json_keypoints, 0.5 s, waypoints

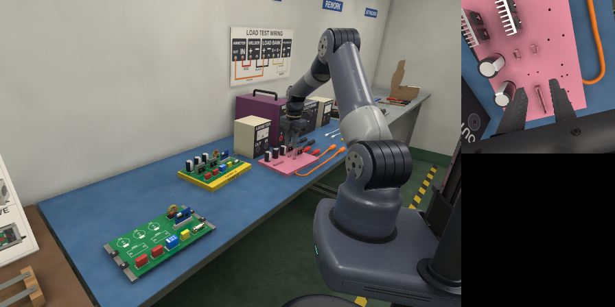R 249 -510 103, 0 0 -100, -81 59 0, 31. Base. Camera 285 620 540, 19 -89 -41, -98 -21 1
{"arm": {"points": [248.1, -510.1, 223.2, 269.1, -525.4, 103.3, 228.0, -495.4, 103.1]}, "base": [0.0, 0.0, 0.000]}

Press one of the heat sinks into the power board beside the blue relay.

{"arm": {"points": [201.0, -588.9, 207.5, 221.7, -605.5, 87.8, 181.0, -575.0, 87.3]}, "base": [-0.1, -0.1, 0.000]}
